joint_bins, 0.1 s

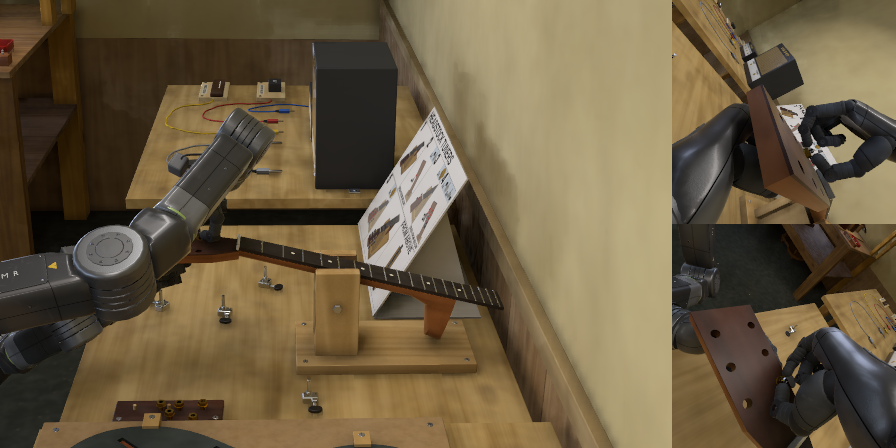R joints 106 7 -70 53 115 -92 -58, 549 40 194, -1 0 -100, -35 94 0, 2, tips 18 34 106, 18 59 108, 6 43 74, -10 40 66, -21 39 59. L joints 35 -1 -52 110 -77 -83 155, 536 41 172, 95 -19 26, -19 -98 -1, 5, tips 16 -33 124, 16 -60 125, 7 -45 62, -10 -43 56, -22 -42 51. Torso joints 175. Base. Camera 295 -1468 865, 28 88 -39, 96 -30 2

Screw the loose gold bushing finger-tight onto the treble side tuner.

132 119 121 109 135 116 104 6 128 125 128 128 129 128 128 128 128 128 128 128 128 128 128 128 128 128 128 128 128 129 0 128 128 128 128 128 128 128 128 128 128 128 128 128 128 128 128 128 128 128
